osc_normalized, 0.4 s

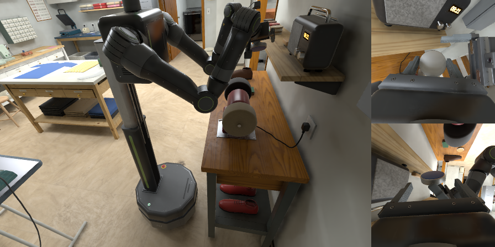R 569 18 1360, 29 82 -50, -95 21 -21, 110. L 582 48 1345, 55 -62 -56, -41 -78 46, 69. Camera 459 -817 1553, -22 78 -59, 97 20 -9

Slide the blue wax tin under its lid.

[0.056, 0.161, -0.099, 0.000, 0.000, 0.000, -1.00, 0.000, 0.006, 0.000, -0.001, 0.004, 0.002, -0.08]
